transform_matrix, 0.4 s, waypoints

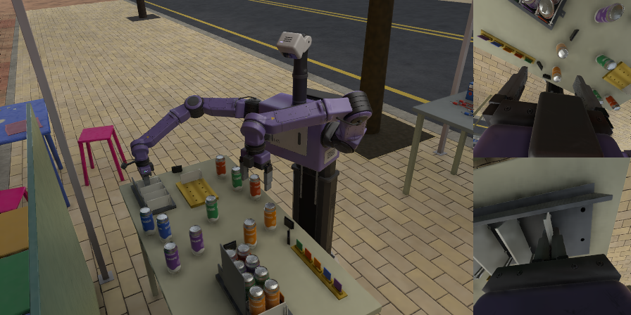R 527 -556 40, 0 0 -100, -35 -94 0, 7. L 498 143 332, 0 0 -100, 0 -100 0, 94. Base. Camera 1322 879 1057, -61 -62 -49, -68 73 -6
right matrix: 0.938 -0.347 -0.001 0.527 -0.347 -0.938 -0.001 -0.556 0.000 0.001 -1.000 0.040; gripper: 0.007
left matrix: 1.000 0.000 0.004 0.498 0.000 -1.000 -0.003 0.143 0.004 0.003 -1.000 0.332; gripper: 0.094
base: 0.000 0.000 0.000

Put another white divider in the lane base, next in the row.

right matrix: 0.938 -0.347 -0.001 0.526 -0.347 -0.938 -0.001 -0.557 0.000 0.001 -1.000 0.038; gripper: 0.017
left matrix: 1.000 0.000 0.000 0.503 0.000 -1.000 0.000 0.139 0.000 0.000 -1.000 0.331
base: 0.000 0.000 0.001
